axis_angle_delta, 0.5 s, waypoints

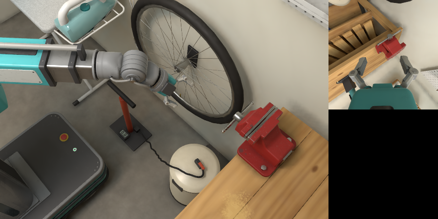R 519 -513 1044, 48 -52 -71, 83 0 56, 70. Camera 144 -825 1880, 32 34 -89, 72 -70 -1

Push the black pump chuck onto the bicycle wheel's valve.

position: 0.0 0.0 -12.4
